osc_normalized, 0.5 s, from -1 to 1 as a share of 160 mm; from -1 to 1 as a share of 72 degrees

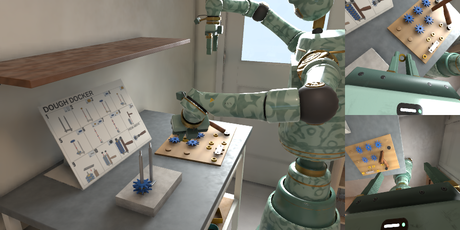R 495 -120 361, 0 0 -100, 0 -100 0, 110. L 451 406 144, 34 -54 -77, -85 -53 0, 19. Base. Camera 179 1216 552, 34 -87 -36, -93 -36 -1

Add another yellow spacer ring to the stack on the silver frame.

[0.000, 0.000, 0.000, 0.000, 0.000, 0.000, -1.00, 0.233, 0.642, 0.305, -0.004, -0.001, 0.166, 0.84, 0.000, 0.000, 0.000]
